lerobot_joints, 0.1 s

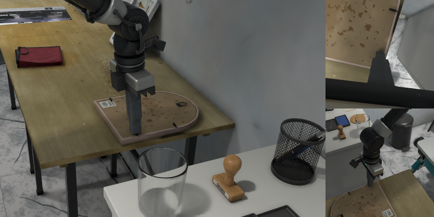R joints -7 76 2 48 -3 50 1, 710 91 764, 11 1 -99, 13 -99 0, 0. Torso joints 215. Camera 378 -674 1293, 41 77 -49, 90 -43 7
{"j1.pos": -6.9, "j2.pos": 75.8, "j3.pos": 1.7, "j4.pos": 48.2, "j5.pos": -2.5, "j6.pos": 50.0, "j7.pos": 1.4, "grip.pos": 0, "t1.pos": 215.2}

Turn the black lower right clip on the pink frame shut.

{"j1.pos": -9.0, "j2.pos": 78.8, "j3.pos": -3.3, "j4.pos": 44.4, "j5.pos": 3.7, "j6.pos": 50.8, "j7.pos": 26.6, "grip.pos": 0, "t1.pos": 214.3}
